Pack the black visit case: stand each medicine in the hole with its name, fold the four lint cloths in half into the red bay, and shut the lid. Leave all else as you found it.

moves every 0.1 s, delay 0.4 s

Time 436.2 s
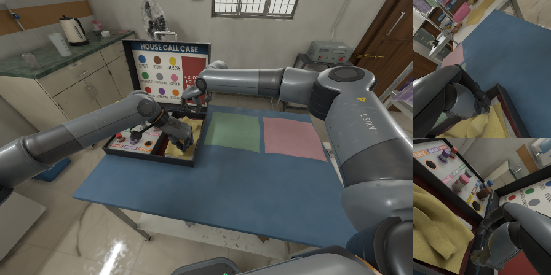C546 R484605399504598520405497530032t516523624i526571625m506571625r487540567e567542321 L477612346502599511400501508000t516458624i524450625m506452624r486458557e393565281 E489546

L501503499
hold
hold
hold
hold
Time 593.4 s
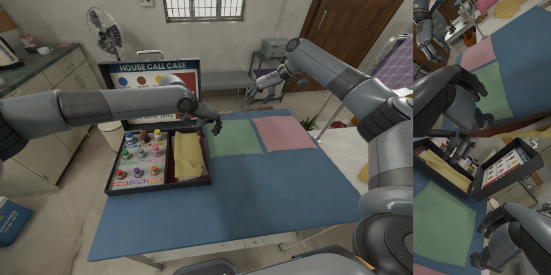C546 R560595402498599514401496512039t517519623i526574624m506574624r487540567e595551308 L501601358501600500408501462033t517478624i526428624m506428625r487460567e410540294 E489546

Re499507501 Le501507500
Re499506501 Le501506500
Re499504501 L500501500500500501500e501505500
R500501500
Re499503500 Le500502500
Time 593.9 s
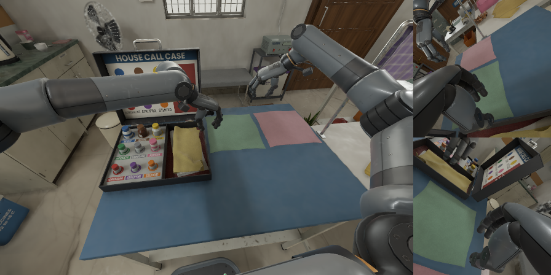C546 R560586401498599514401496513039t517519623i526574624m506574624r487540567e594548308 L501593358500600500408500462033t517478624i526428624m506428625r487460567e410537293 E489546

hold
hold
hold
R492504503501499500500t500495500i500505500m500505500 L508503502500502500500t500506500i501494500m500495500
R484510506502497500500 L517506504501505500500t500508500i501493500m500493500
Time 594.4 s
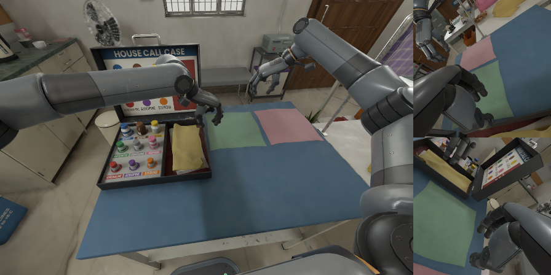C546 R560583402498599514401496512039t517519623i526574624m506574624r487540567e594547308 L501589358500600500408500462033t517478624i526428624m506428625r487460567e410536293 E489546

R478515510502495500500t500496500 L525510507502507500500
R474518512503494501500m500501500 L530512509503508500500
R471518512504493501500 L532512508503508500500t500501500
R472517512504493501500 L532511508503508500500e530509509
R471517512504493501500 L532511508503508499500e533509509
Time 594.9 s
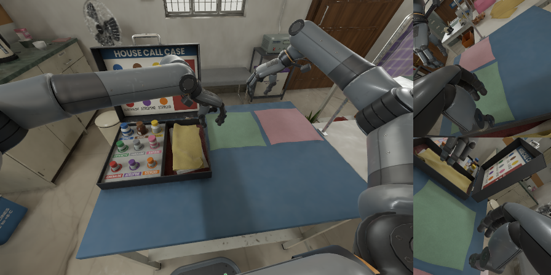C546 R556585403498599516401496510046t517516623i526577624m506578625r487540567e592548310 L505590359500600501406500465042t517482624i526424624m506424625r487460567e413537295 E489546

R472518512504494500500 L531512508503508499500
R474521511504494500500 L529515508503508500500
R477524509504494500500 L526519507503508500500
R485529506 L518525504
R493532503501499500500 L509529502
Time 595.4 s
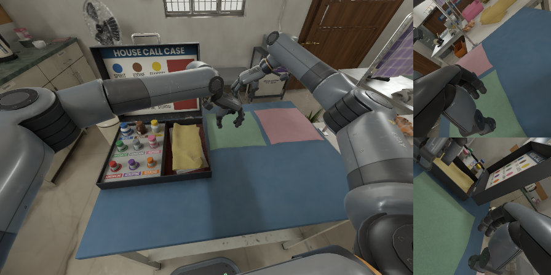C546 R541594410493598521400494497048t517514623i526579624m506579625r487540567e579553317 L522596363500600505402501480048t517486624i526421624m506421625r487460567e430543301 E489546

R498527501 L503525501
R500517501 L500517500
R500507500 L500508499e500500500
hold
hold
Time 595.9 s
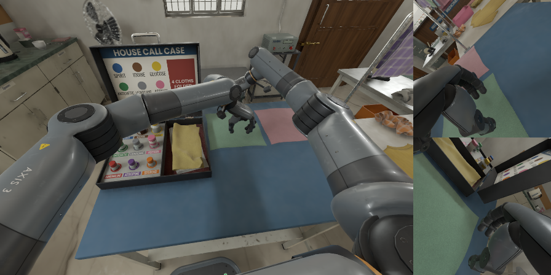C546 R531609414491596525401494489048t517514623i526579624m506579625r487540567e565557321 L534608366501600508400501491048t517486624i526421624m506421625r487460567e444552303 E489546

hold
R499504500501500500500 L499503500
R499508499 L499507500
R499511499502500500500 L500511499
R498512499503500500500e513507495 L500513499
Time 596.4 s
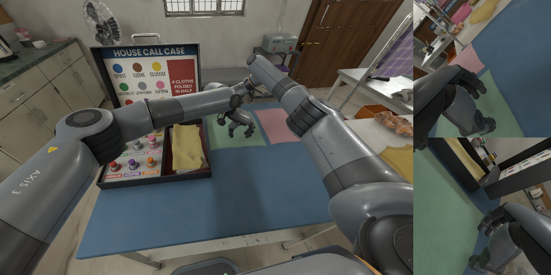C546 R531614414492596525401494489048t517514623i526579624m506579625r487540567e563559321 L534613366501600509400502490048t517486624i526421624m506421625r487460567e445553303 E489546

R498514499503500500500e511506496 L500514499
R499513498502500500500 L500513500
R500510499 L500510500
R500507500 L500506499
R499504500 L499503499
